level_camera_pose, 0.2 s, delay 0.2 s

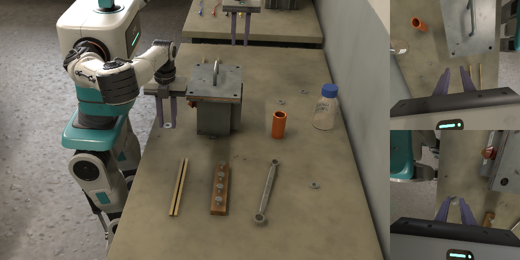R -92 791 1123, 1 100 0, 99 -1 -12, 30. L 159 638 1415, 0 100 0, -99 0 12, 31. Base. Camera 1784, 0 59 81, 100 0 0
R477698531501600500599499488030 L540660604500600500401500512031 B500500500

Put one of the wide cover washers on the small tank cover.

R483674536500600500599500488000 L540659604
